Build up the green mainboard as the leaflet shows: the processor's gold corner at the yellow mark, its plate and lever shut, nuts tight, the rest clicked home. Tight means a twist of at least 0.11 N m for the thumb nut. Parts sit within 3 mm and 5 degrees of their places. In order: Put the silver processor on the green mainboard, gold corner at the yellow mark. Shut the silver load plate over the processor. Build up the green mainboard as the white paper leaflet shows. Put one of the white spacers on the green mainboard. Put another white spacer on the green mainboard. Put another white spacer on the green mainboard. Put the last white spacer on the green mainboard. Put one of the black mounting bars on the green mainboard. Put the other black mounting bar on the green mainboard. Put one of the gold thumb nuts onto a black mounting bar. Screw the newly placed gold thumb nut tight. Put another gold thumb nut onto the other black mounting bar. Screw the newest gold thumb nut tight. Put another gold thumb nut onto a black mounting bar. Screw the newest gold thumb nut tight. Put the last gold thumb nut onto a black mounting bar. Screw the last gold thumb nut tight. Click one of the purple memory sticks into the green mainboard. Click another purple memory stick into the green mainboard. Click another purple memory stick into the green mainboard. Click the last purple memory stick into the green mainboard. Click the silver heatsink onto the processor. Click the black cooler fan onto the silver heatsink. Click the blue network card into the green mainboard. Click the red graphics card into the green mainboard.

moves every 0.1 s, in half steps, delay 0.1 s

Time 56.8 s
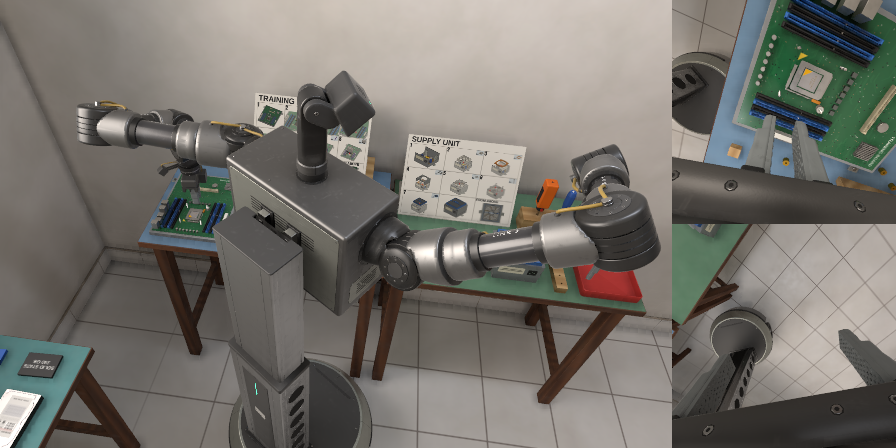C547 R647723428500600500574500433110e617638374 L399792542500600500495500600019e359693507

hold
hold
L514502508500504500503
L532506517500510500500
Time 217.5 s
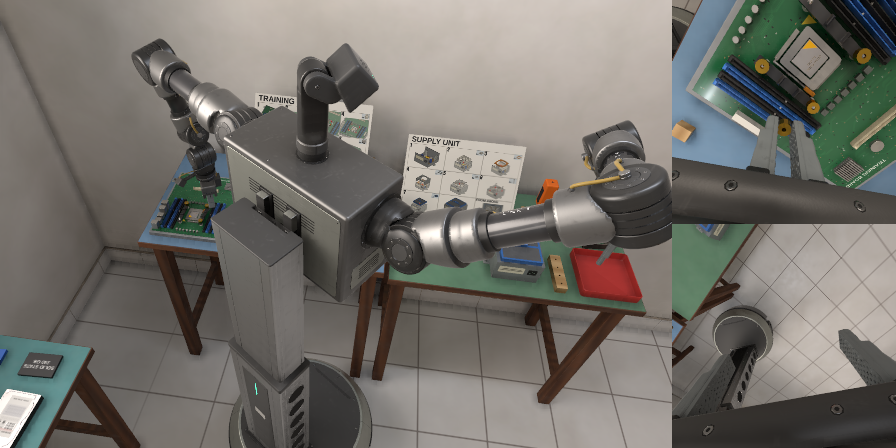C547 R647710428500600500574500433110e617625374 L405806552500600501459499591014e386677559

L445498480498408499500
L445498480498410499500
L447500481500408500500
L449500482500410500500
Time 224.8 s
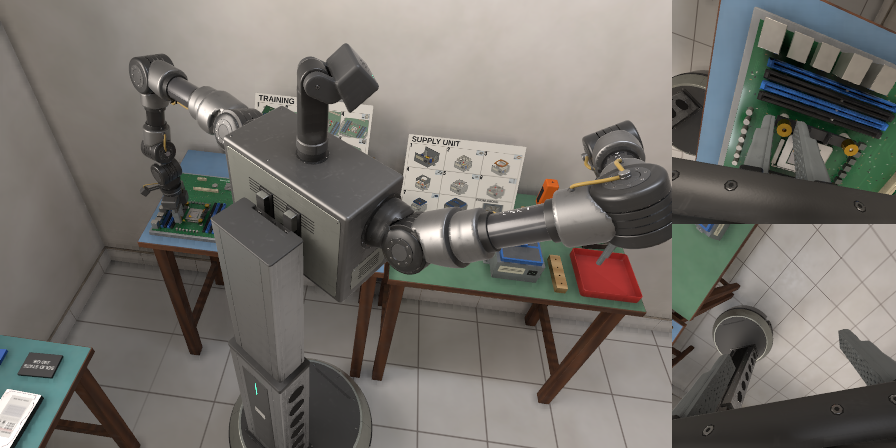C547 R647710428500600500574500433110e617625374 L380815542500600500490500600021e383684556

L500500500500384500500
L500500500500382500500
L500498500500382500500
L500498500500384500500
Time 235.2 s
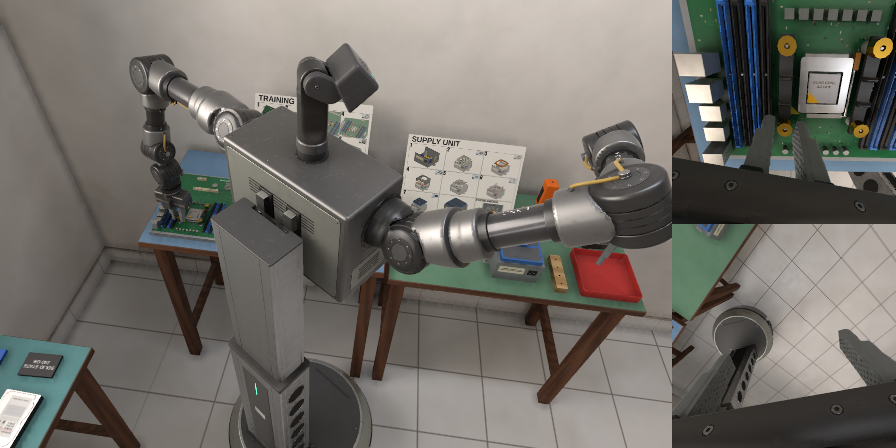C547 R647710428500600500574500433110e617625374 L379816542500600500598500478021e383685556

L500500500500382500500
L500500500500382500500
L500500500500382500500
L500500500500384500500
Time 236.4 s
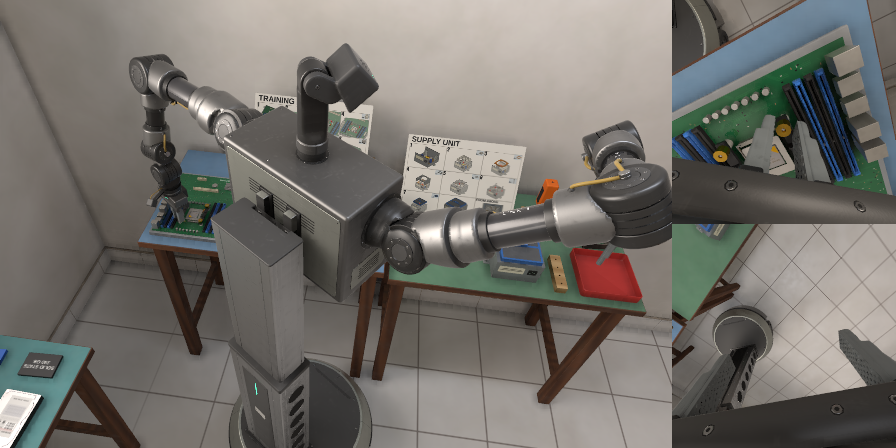C547 R647710428500600500574500433110e617625374 L379816542500600500423500564021e383684556

L501500498500390500479
L501500498500434500500
L500500500500476500500
hold
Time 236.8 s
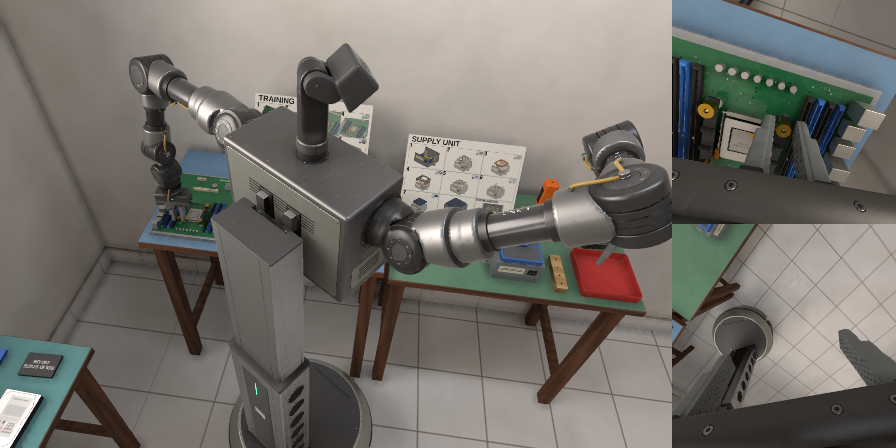C547 R647710428500600500574500433110e617625374 L380816542500600500400500505021e382684556

hold
hold
hold
hold
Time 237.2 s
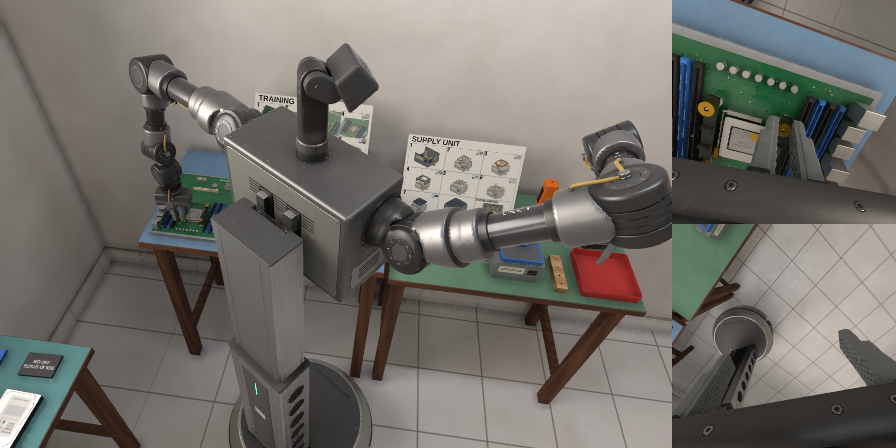C547 R647710428500600500574500433110e617625374 L380816542500600500400500505013e382684556

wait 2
L500500500500546500500
L500500500500592500500
L500500500500610500500
L500500500500610500500
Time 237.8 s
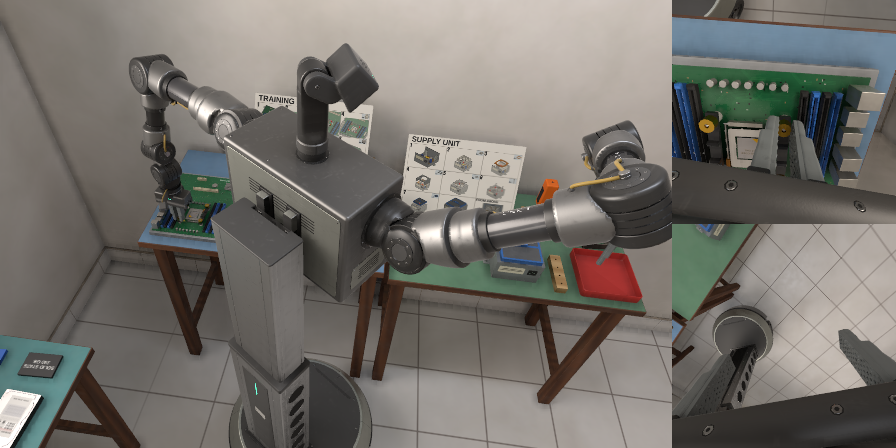C547 R647710428500600500574500433110e617625374 L380816542500600500408500538013e382685556

L500500500500612500500
L500500500500610500500
L500500500500608500500
L500500500500608500500
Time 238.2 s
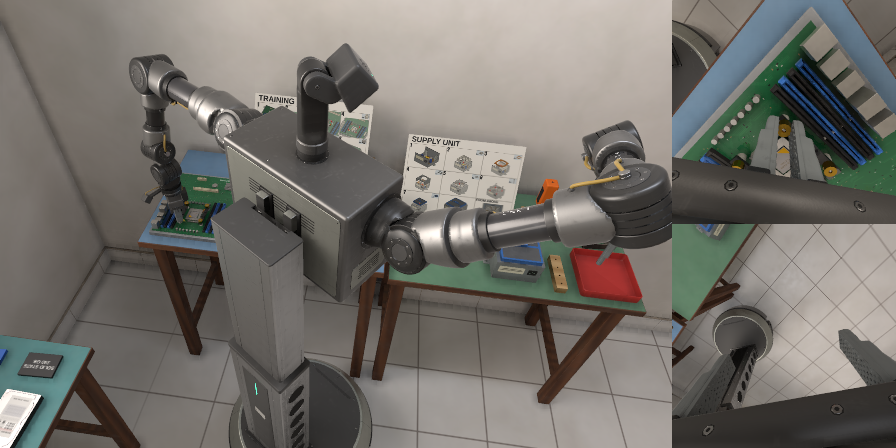C547 R647710428500600500574500433110e617625374 L379816542500600500467500594013e383685556

L501500498500610500500
L501500498500610500500
L501500498500610500500
L501500498500610500500
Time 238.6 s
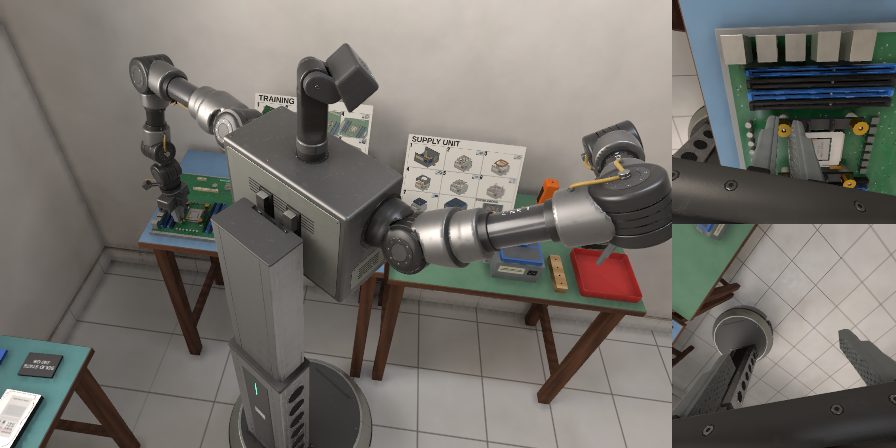C547 R647710428500600500574500433110e617625374 L379816543500600500547500588013e383685556

L501500498500608500500
L501500498500608500500
L501500498500598500500
L499500497500584500500
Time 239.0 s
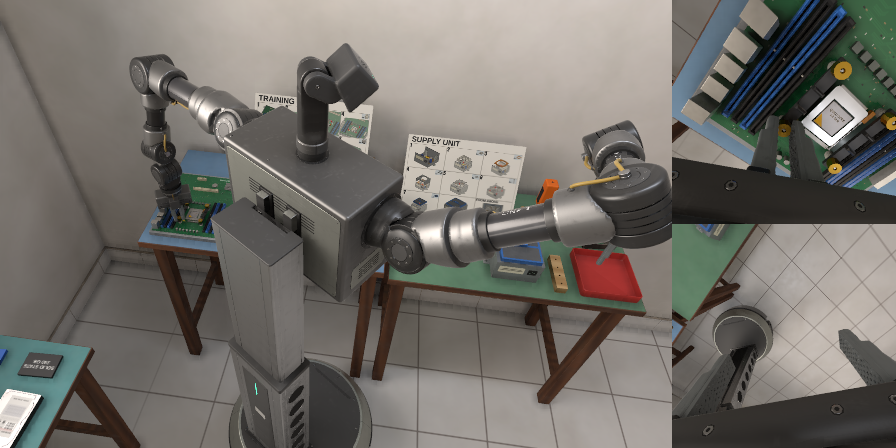C547 R647710428500600500574500433110e617625374 L380816543500600500597500525013e383685556

L499498497498570499500
L499498497498556499500
L499498497500538500500
L498500499500522500500
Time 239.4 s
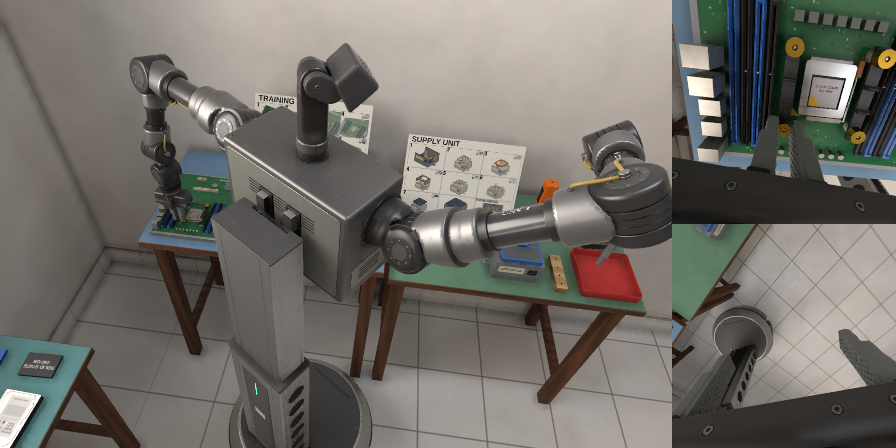C547 R647710428500600500574500433110e617625374 L380816543500600500596500472013e383685556

L501500498500494500500
hold
hold
hold
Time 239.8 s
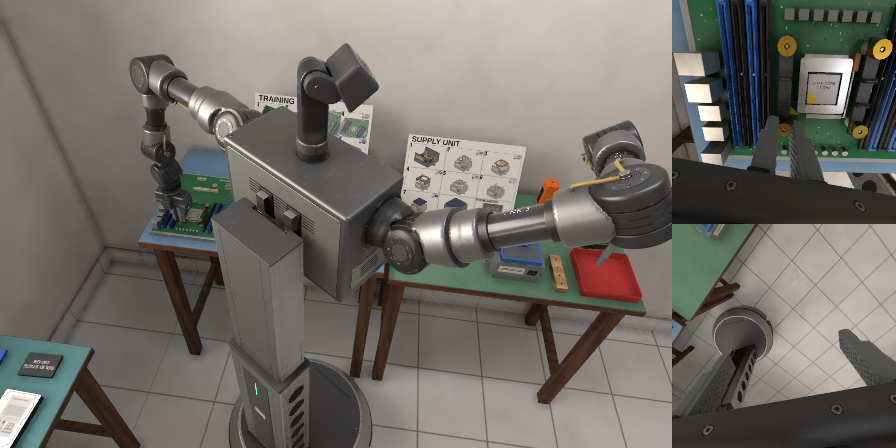C547 R647710428500600500574500433110e617625374 L380816543500600500595500468013e383685556

hold
L500500500500506500500
L500500500500514500500
L500500500500520500500
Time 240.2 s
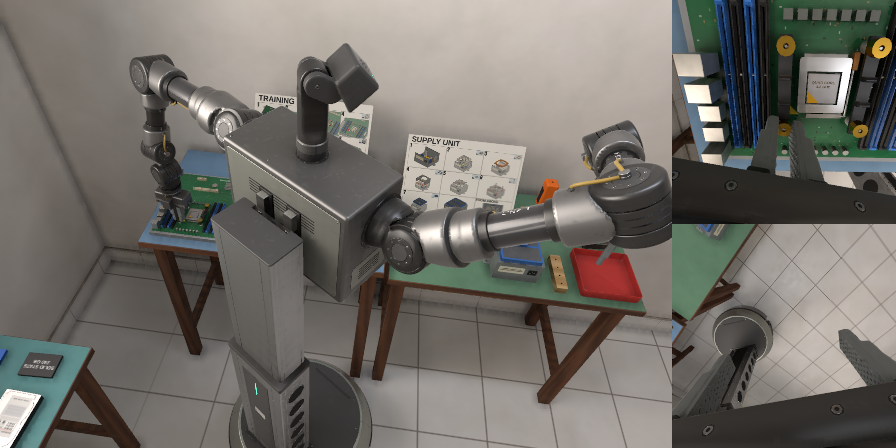C547 R647710428500600500574500433110e617625374 L380816542500600500594500466013e383685556

L500500500500520500500
L500500500500514500500
L500500500500510500500
L500500500500508500500
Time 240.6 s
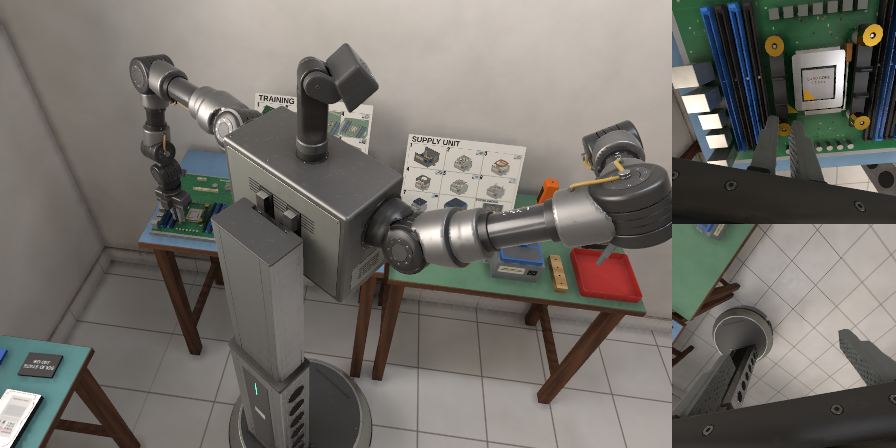C547 R647710428500600500574500433110e617625374 L380816542500600500590500455013e383685556

L500500500500508500500
L500500500500508500500
L500500500500508500500
L500500500500508500500
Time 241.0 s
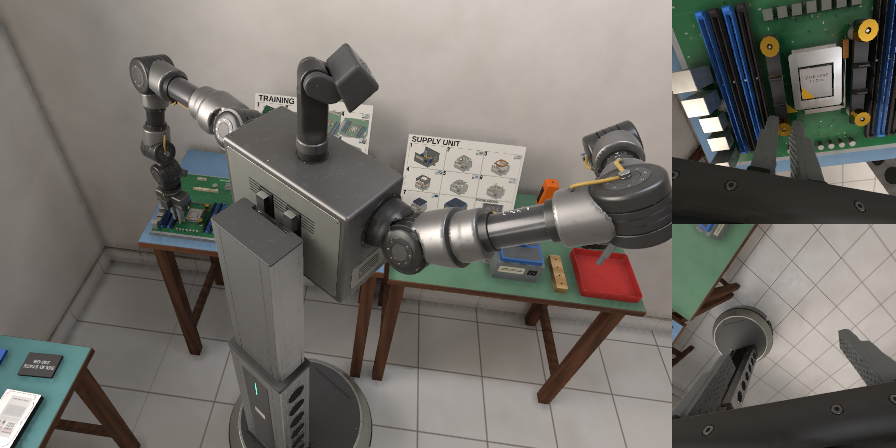C547 R647710428500600500574500433110e617625374 L379816542500600500587500451013e383685556

L500500500500506500500
L500500500500506500500
L500500500500508500500
L500500500500508500500
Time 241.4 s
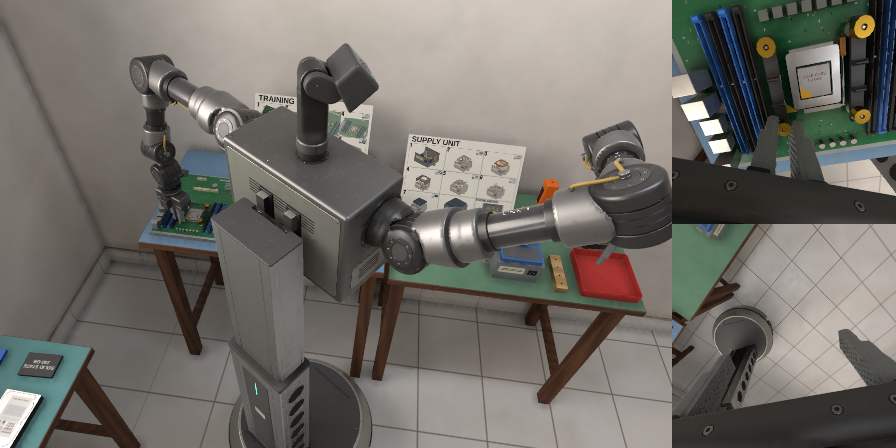C547 R647710428500600500574500433110e617625374 L379816542500600500585500448013e383685556

L500500500500508500500
L500500500500508500500
L500500500500498500500
hold
